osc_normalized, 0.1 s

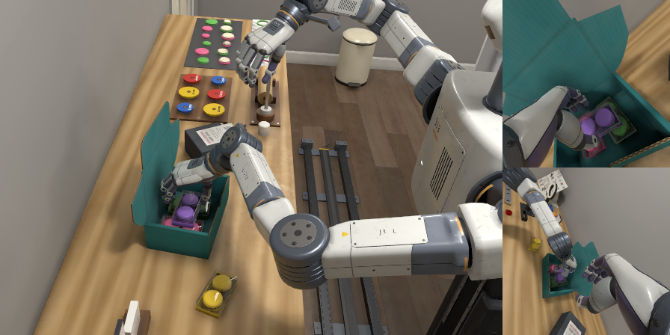R 478 -270 341, 21 7 -98, 67 71 19, 35, tips 15 22 125, 21 72 125, 4 72 125, -13 73 122, -27 75 110. L 628 -135 86, 10 -2 -100, -98 16 -10, 62, tips 15 -8 124, 21 -85 125, 4 -85 126, -12 -85 121, -28 -87 110. Camera 510 754 893, -3 -78 -62, -100 -2 7

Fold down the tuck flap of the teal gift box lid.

[0.082, 0.034, -0.003, 0.021, -0.052, -0.093, 0.26, 0.000, 0.000, 0.000, 0.000, 0.000, 0.000, 0.000, 0.000, 0.000, 0.000, 0.000, 0.000, 0.000, 0.000, 0.000, -0.019, 0.043, 0.049, -0.105, 0.006, -0.014, -0.29, 0.000, 0.000, 0.000, 0.000, 0.000, 0.000, 0.000, 0.000, 0.000, 0.000, 0.000, 0.000, 0.000, 0.000, 0.000]
